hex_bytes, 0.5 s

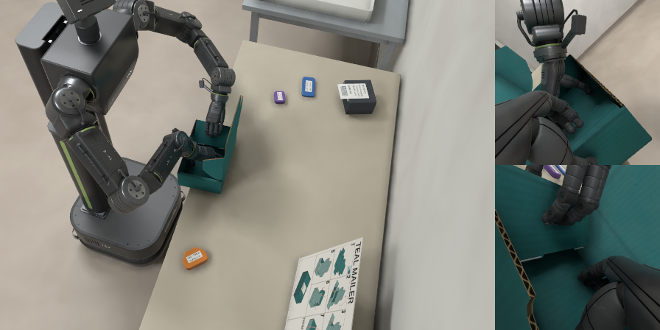R -64 1560 1000, 2 100 0, 97 -2 22, 81, tips 14 -7 103, 18 88 105, 3 89 105, -11 90 102, -24 88 86. L -48 1509 1117, -2 100 -9, 22 9 97, 38, tips 12 -15 104, 18 -65 105, 4 -66 105, -11 -65 103, -23 -67 92. Base. Camera 2373, 5 84 54, 100 -6 0

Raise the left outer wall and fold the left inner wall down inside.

8008008008008008000137F07FA7F98008008008008008008008008008008008007E9853870745807800AB38017E67FF80182A80580080D7FC80080D7FA801820800800800800
